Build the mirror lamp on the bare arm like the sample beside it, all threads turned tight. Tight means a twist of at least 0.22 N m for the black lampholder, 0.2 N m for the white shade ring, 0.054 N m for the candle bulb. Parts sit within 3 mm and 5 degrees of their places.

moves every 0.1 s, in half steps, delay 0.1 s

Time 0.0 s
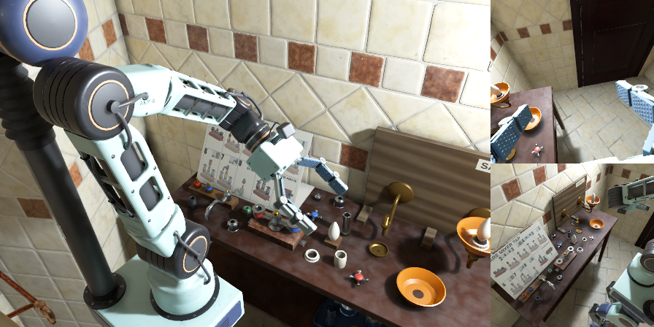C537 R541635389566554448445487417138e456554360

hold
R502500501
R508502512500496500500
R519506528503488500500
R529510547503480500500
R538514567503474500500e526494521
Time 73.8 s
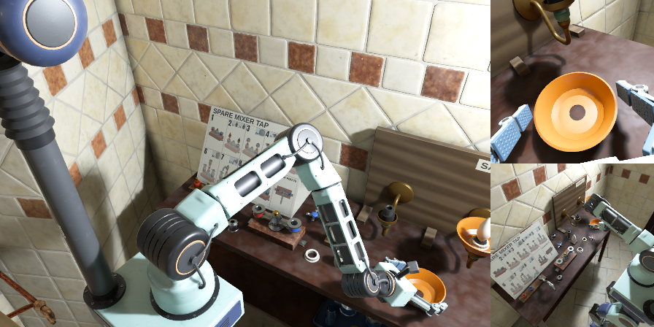C537 R617737416575557535542500409137e531631439

R502502501
hold
hold
R500500500500500500480
hold
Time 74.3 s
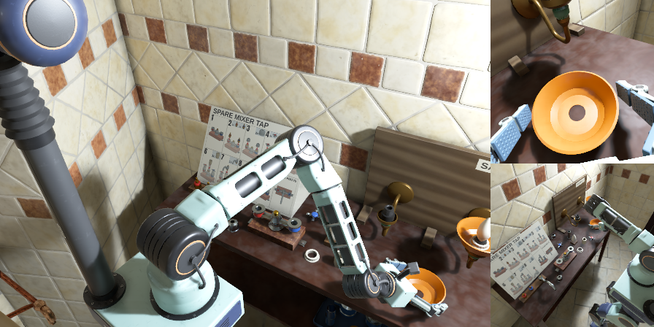C537 R617738416575557535542500409137e531632439

hold
hold
hold
hold
R500490500
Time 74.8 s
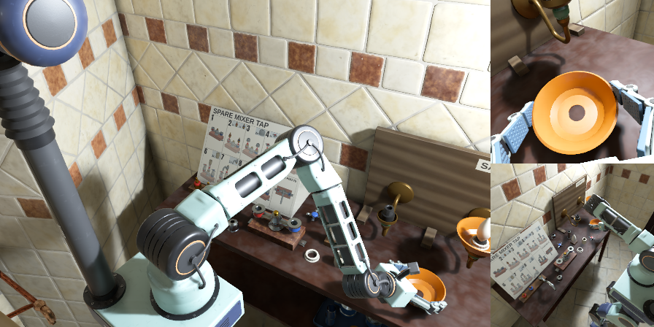C537 R617737416575557535542500409122e531632439

R500470500
R496442505500498500500
R490418512500494500500
R482404522500490500500
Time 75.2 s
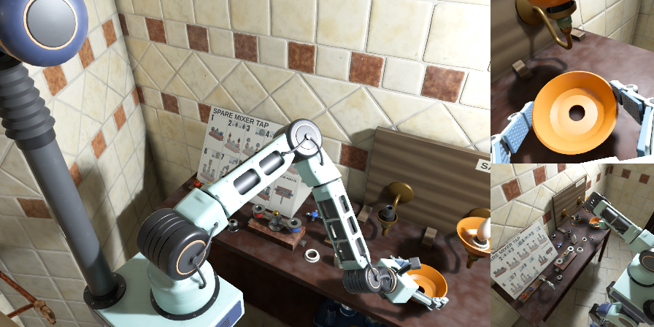C537 R617729416574557535543500410122e528622440

R475404531500488500500
R469410539500490500500e453414501
R464414548501490498500
R463420555500490500500
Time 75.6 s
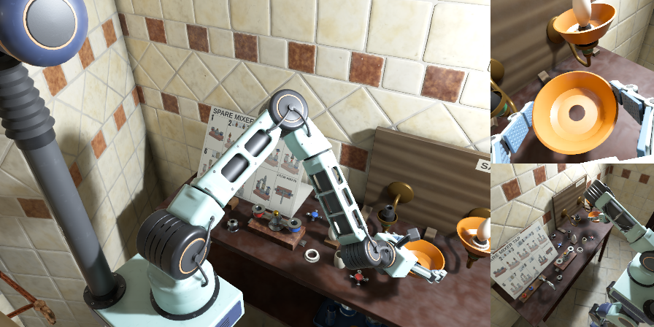C537 R612710423572557540549500413122e521607440

R461426564500488500500
R463434571500488500500
R467442579500490500500
R475458588500490500500
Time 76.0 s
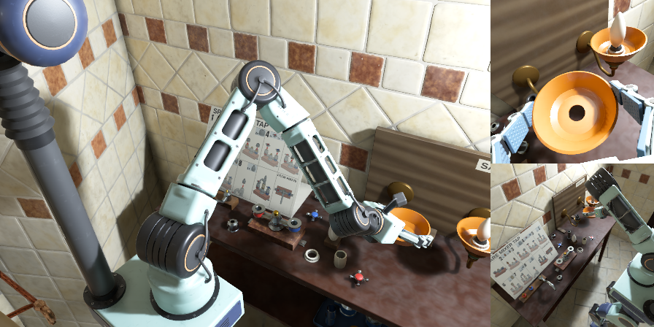C537 R603694436568557546556500417122e506591440

R489478594501490498500
R502498584503490500500
R511512560
R512514533500496500500
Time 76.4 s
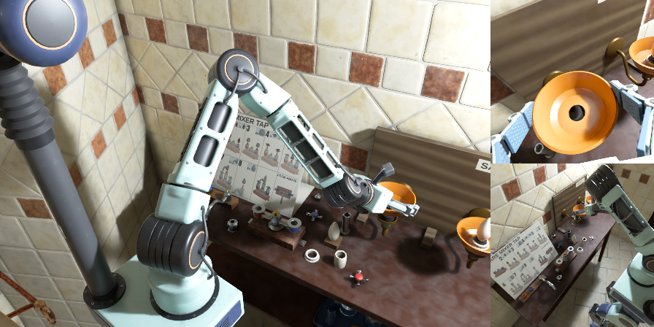C537 R600689457564557551562500422122e497588443

hold
R502500501
hold
hold
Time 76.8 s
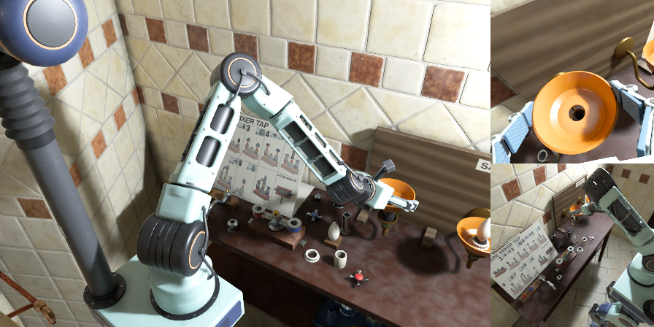C537 R602690460564557552563500423122e497589443

R504512501
R506522502
R503522503
R500516503
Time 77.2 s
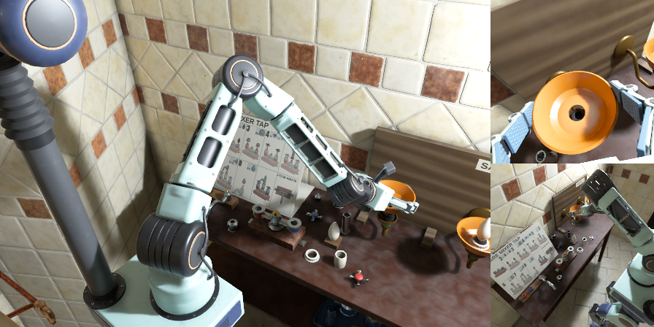C537 R603693460564557552563500423122e499591444

R500514500
R501516498
R500520500
R498526499
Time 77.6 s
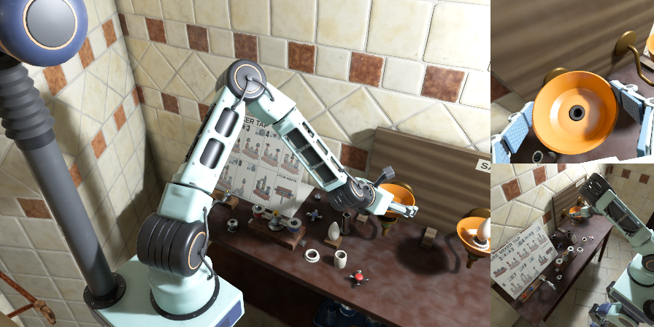C537 R603697460564557552563500423122e500595447

R498522499
R500514500
R500506500
hold
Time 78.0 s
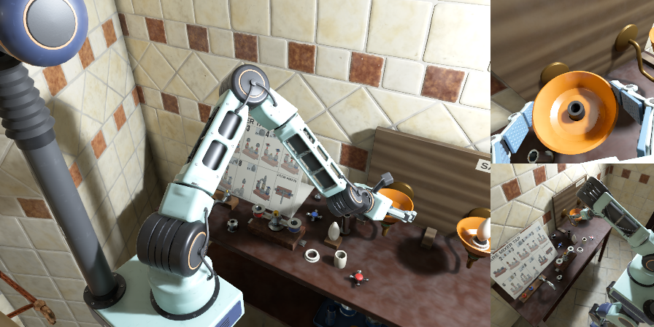C537 R603701460564556552563500423122e501598448

hold
R498502499500500500515
hold
hold
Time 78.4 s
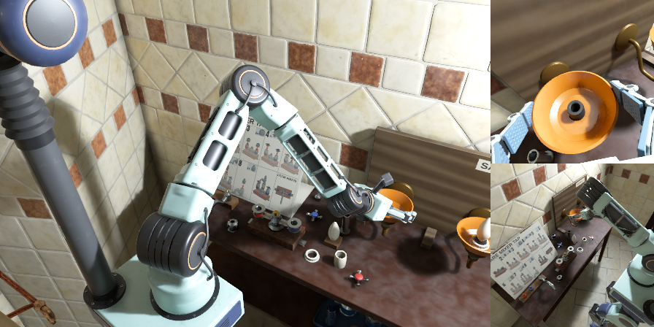C537 R602701460564557552563500423127e502598448

hold
hold
hold
R497490497
R489474491
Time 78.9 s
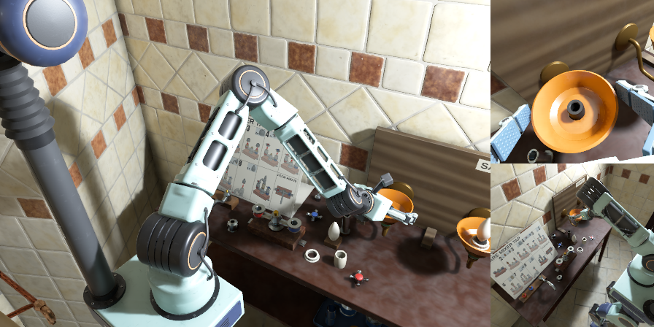C537 R602701460564557552563500423137e502598448

R478462480497496503500
R464460468491488511500
R455470461485482516500
R448486463482478519500
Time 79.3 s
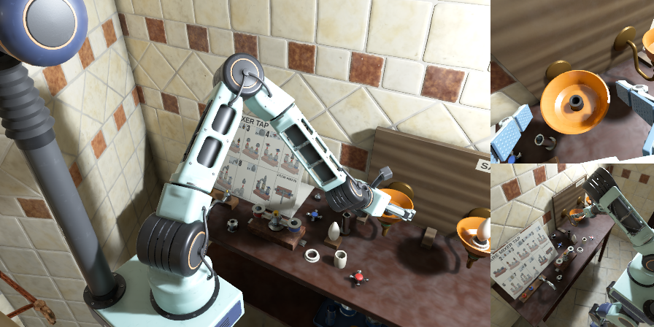C537 R595693454556564553569500428137e498586440

R444502470479474519500
R440516475479474519500
R440524482478476518500
R440530488476476517500
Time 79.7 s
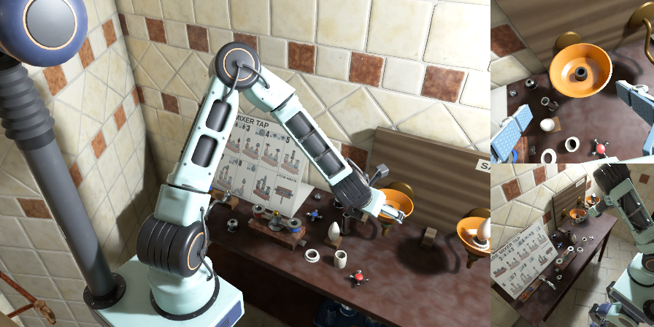C537 R584694449539576552580500440137e498580435

R440534495476474517500
R444538499475474515500
R446542500473474514500
R448542504474476513500
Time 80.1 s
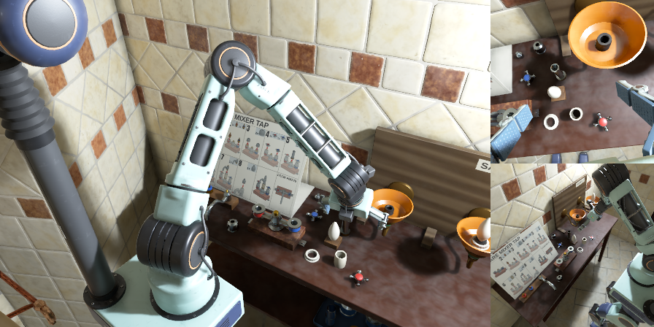C537 R571702448521588542590500457137e495580436

R449542505474476510500e478528536
R450544508474476510500e475534541
R453546511474476507500
R456546510474476507500
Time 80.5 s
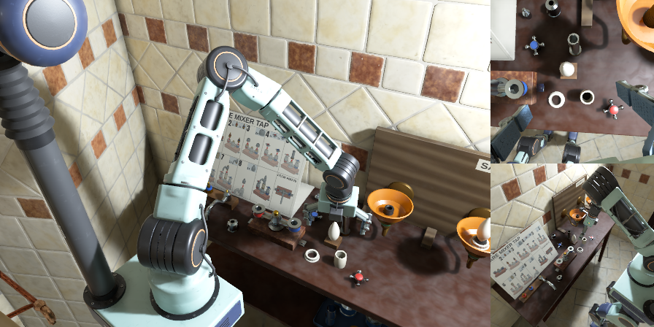C537 R560711449507596526597500474137e491585443

R456546510472476506500
R457546512473476504500
R463540511477478502500
R472528509482484501500
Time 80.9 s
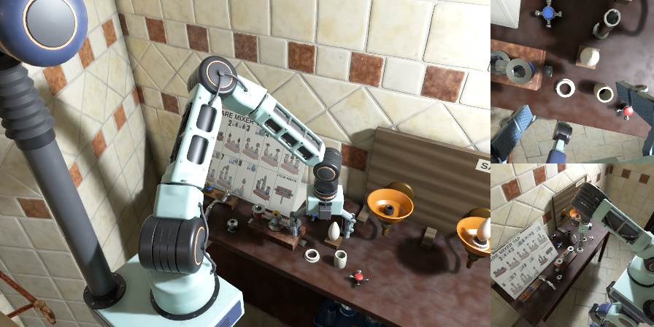C537 R550722452500600507600500493137e484594452

R485516506490492500500
R494508501497496500500
R500502500
hold
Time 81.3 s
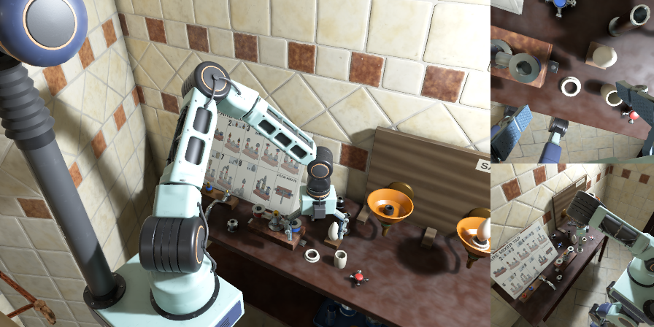C537 R547725453500600500600500499137e479599455

hold
R497510497500500500460
R494522495500500500460
R494532495500500500460
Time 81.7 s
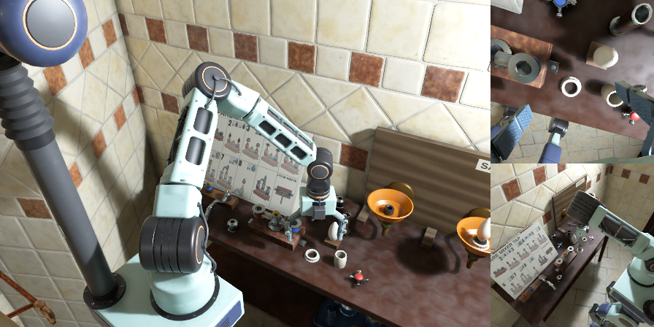C537 R547726453500600500600500499131e480599456

R495534496500500500460e506524512
R497540497500500500460
R497544500500500500467
R500538500
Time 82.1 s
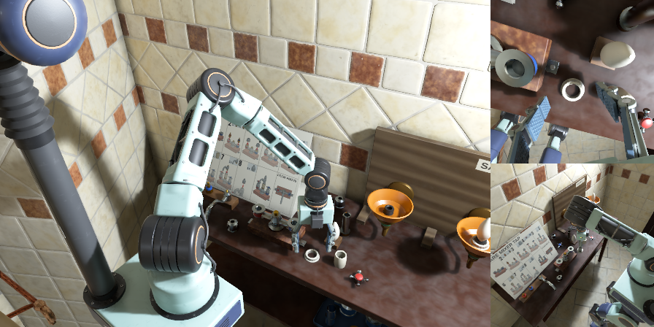C537 R546735452500600500600500499077e481604458

R502528501
R500514500
hold
hold
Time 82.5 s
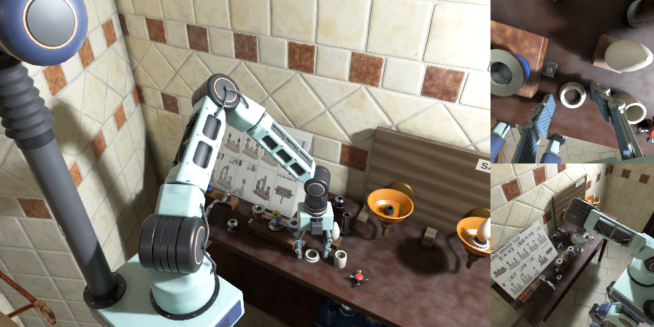C537 R546740452500600500600500499066e484608459

hold
R502500501500500500465
hold
hold
hold
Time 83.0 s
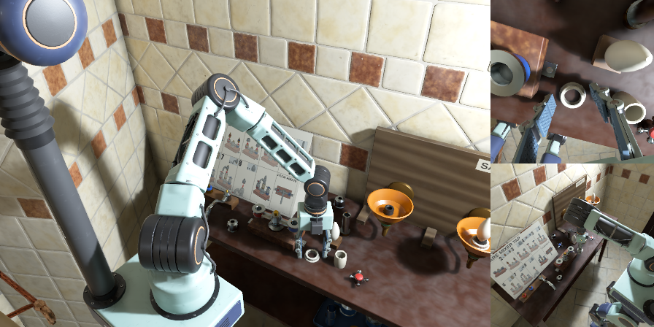C537 R546740452500600500600500499053e484608459

hold
hold
R500498500
R500480500
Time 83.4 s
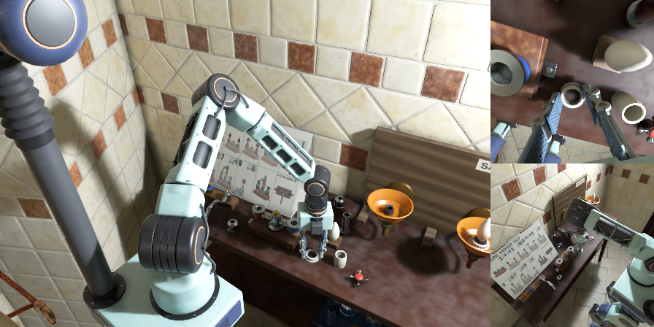C537 R546740452500600500600500499039e484608459

R500456500500496500500
R504426498500484500500
R510404498500474500500
R519396495499470502500e480444471
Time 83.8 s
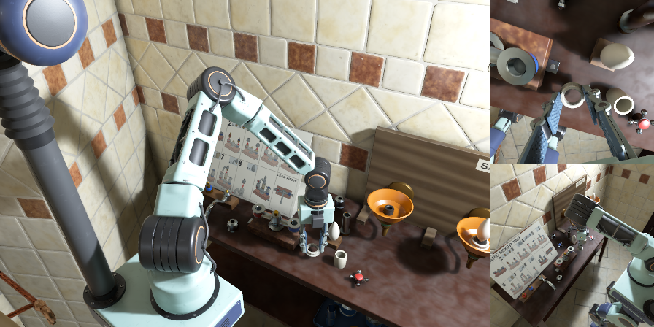C537 R547730452500600500600500505039e481601456

R529396495499468502500
R542402496499468502500
R553408492499470502500
R566416492500470500500
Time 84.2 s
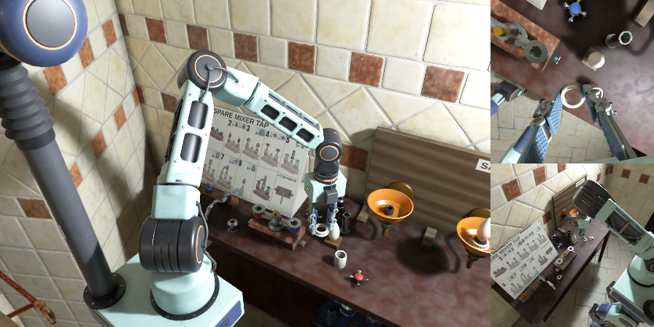C537 R553707451500600500596500528039e479589449

R576424495500468500500
R588436496500468500500e555504486
R597450501500470500500
R600468506500470500500
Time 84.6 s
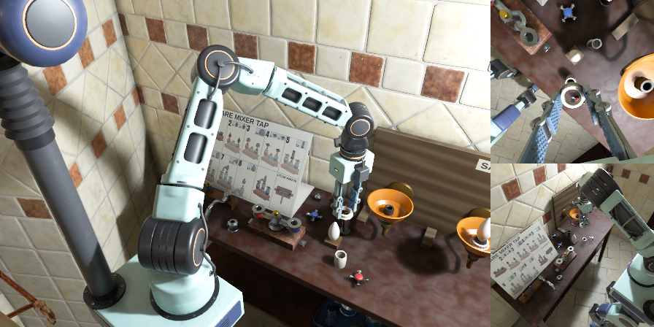C537 R569690450500600500586500550039e489586444

R604484515501468498500
R601504528501468498500
R591518540501470498500
R567526541501476498500
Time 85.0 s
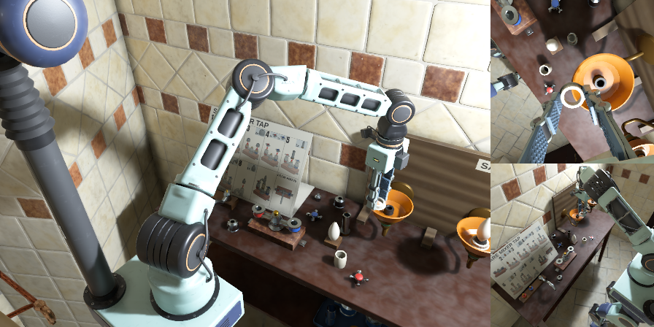C537 R594687454499600499570501571039e512598441

R539524534503484497500
R515514523
hold
R499500502
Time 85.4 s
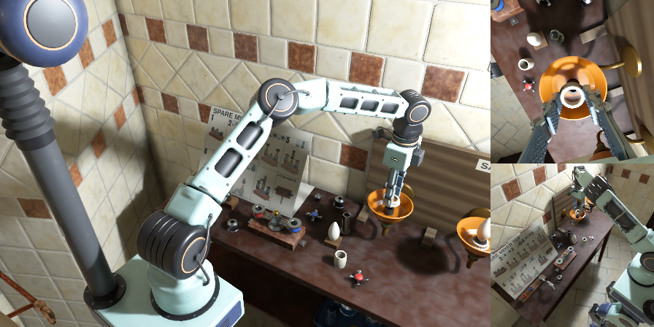C537 R601691460500600500562500578039e517604441

hold
R500502500
R499512502
R497524503
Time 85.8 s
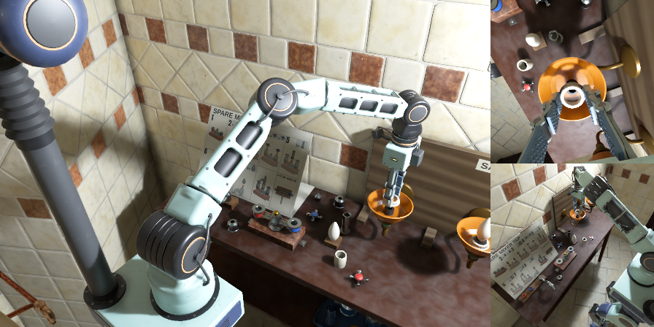C537 R601691460501600500563500578039e517604441

R499526502
R499522502
R500516500
R500514500
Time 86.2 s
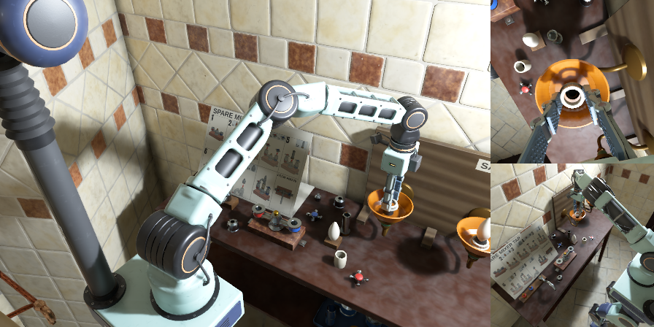C537 R601696461500600500563500578039e517605442

R500516500
R500518500
R499516502
R499510502
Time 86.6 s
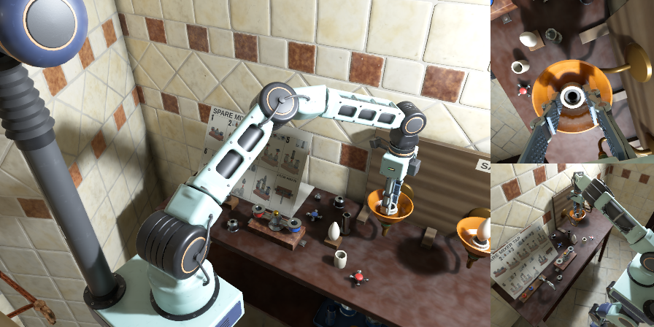C537 R601700460501600500563500578039e518607443

R499506502
hold
hold
R499506502500544500500
R499506502500590500500
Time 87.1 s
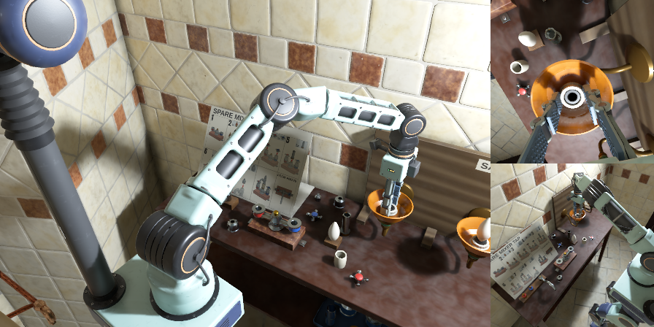C537 R601700460501600500563500578039e518607443

R499506502500608500500
R499506502500610500500
R499506502500610500500
R499506502498610499500
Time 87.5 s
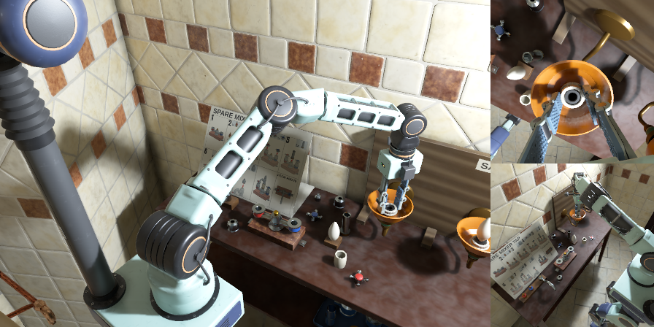C537 R601700460500600500600500504039e517612445

R499506502498610499500
R499506502498610499500
R497506500498610499500
R497506500498608499500
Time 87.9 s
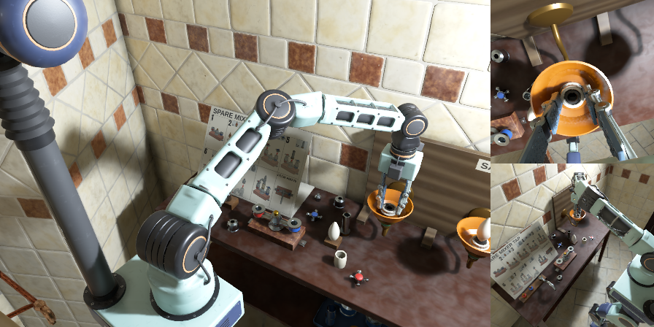C537 R602700460500600500578501437039e517614447

R497506500498610499500
R497506500498608499500e490524515
R497506500498608499500
R497506500497612500500
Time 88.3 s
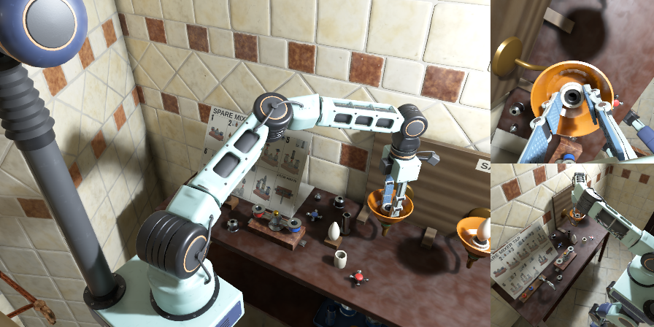C537 R602700460500600501497501400039e515619450

R497506500497610500500
R497506500497610500500
R497506500499610502500
R497506500500610500500
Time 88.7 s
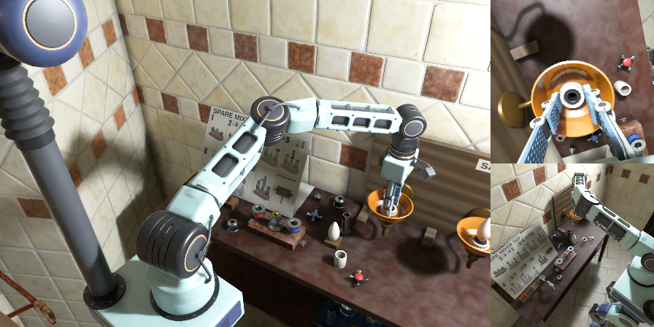C537 R602700460501600500431501428039e514621451

R496506502500610500500
R496506502499608502500
R496504502500610500500
R496504502500610500500
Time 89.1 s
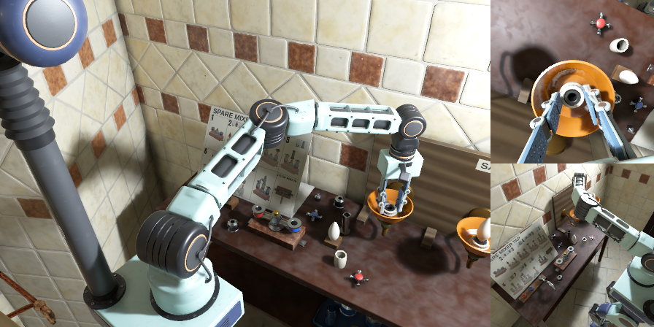C537 R602700460500600500401500512039e514624452

R496502502500610500500
R496500502498610499500
R496498502498610499500
R496496502498602499500e498514506
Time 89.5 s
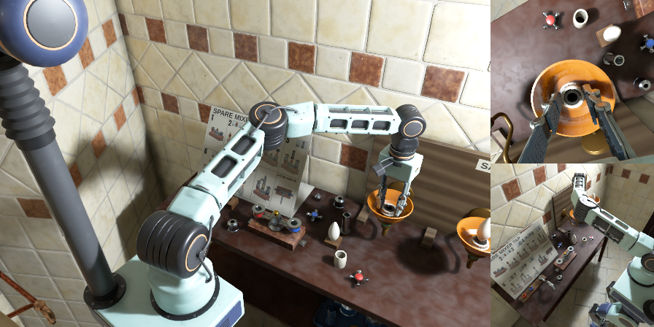C537 R601701460500600500434500575039e513625452

R497496500498564499500
R497496500500522500500
hold
hold
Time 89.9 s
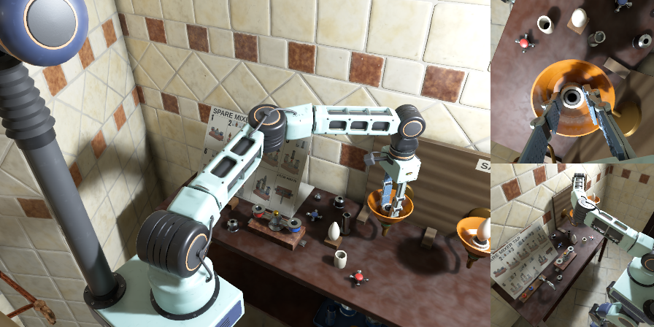C537 R601701460500600501477499597039e513627453

R497496500499500502510
hold
hold
hold
